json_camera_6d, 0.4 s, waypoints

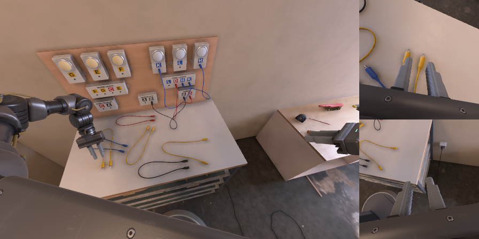R 474 62 486, -38 8 92, 81 -45 37, 25. L -421 189 707, 23 93 29, -92 30 -24, 25. Base. Head 12 50. Camera 745, 0 -64 -77
{"right": {"position": [0.474, 0.062, 0.486], "rotation": [-0.444, -0.889, -0.107, 0.813, -0.451, 0.369], "gripper": 0.025}, "left": {"position": [-0.421, 0.189, 0.707], "rotation": [0.316, 0.214, -0.924, -0.921, 0.302, -0.245], "gripper": 0.025}, "base": [0.000, 0.000, 0.000], "head": [0.215, 0.873]}

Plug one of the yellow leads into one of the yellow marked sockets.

{"right": {"position": [0.474, 0.062, 0.486], "rotation": [-0.444, -0.889, -0.108, 0.813, -0.451, 0.370], "gripper": 0.025}, "left": {"position": [-0.429, 0.202, 0.712], "rotation": [0.249, 0.225, -0.942, -0.952, 0.237, -0.195], "gripper": 0.025}, "base": [0.000, 0.000, 0.000], "head": [0.215, 0.873]}
